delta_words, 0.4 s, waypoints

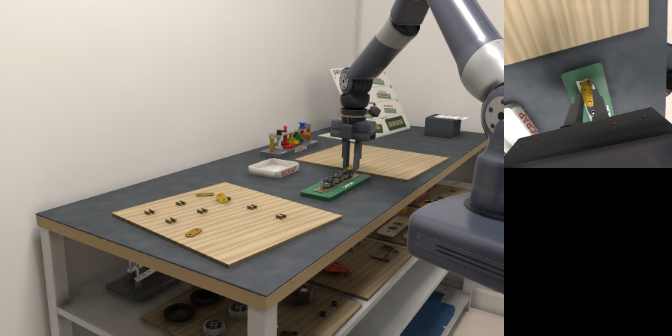R 270 332 1325, 0 100 0, 81 0 -58, 19. Base. Camera 381, 0 25 97, 100 -1 0

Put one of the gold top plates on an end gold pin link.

R right 1 down 4 tipaway 0 close 19 B500500500
